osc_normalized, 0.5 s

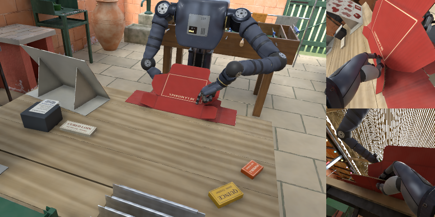R 334 110 783, 74 67 0, -1 1 100, 0, tips 14 39 124, 18 51 124, 3 51 125, -13 51 121, -30 50 109. L 502 176 841, -1 12 -99, -8 99 12, 0, tips 33 -78 94, 30 -107 123, 6 -41 64, -9 -37 59, -22 -38 55. Base. Camera 1536 271 1422, -81 -26 -52, -33 94 5

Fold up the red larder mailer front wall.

[0.000, 0.000, 0.000, 0.000, 0.000, 0.000, 1.00, 0.000, 0.000, 0.000, 0.000, 0.000, 0.000, 0.000, 0.000, 0.000, 0.000, 0.000, 0.000, 0.000, 0.000, 0.000, 0.002, 0.002, 0.001, 0.000, 0.000, 0.000, 1.00, 0.000, 0.000, 0.000, -0.005, -0.021, -0.011, 0.000, 0.000, 0.000, 0.000, 0.000, 0.000, 0.000, 0.000, 0.000, 0.000, 0.000, 0.000]
